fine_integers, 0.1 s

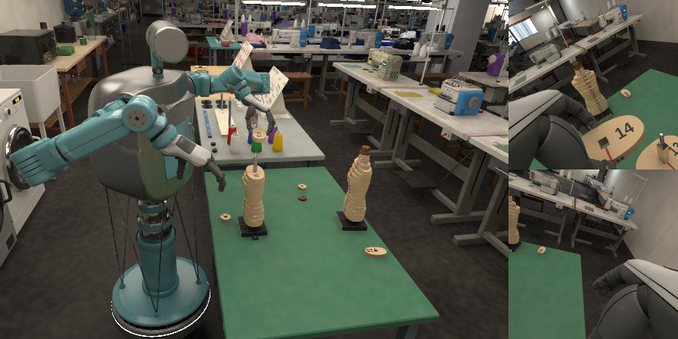R 418 -401 423, 0 31 -95, 100 0 0, 96, tips 15 -11 123, 21 103 125, 4 104 125. L 424 90 376, 11 -29 -95, -94 -34 0, 45, tips 16 -19 124, 21 -79 125, 4 -79 125. Base. Camera 766 -1124 866, -25 85 -46, 95 30 4
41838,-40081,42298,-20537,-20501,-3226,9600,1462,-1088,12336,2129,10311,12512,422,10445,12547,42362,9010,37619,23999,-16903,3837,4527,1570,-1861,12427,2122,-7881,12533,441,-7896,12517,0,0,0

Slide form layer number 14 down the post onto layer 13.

41812,-40073,42275,-20531,-20498,-3235,9600,1469,-1151,12366,2131,10460,12494,427,10461,12545,40262,8693,37309,25223,-15363,3972,3070,1799,-4999,11485,2006,-5866,12082,455,-6557,12214,-8,-16,0
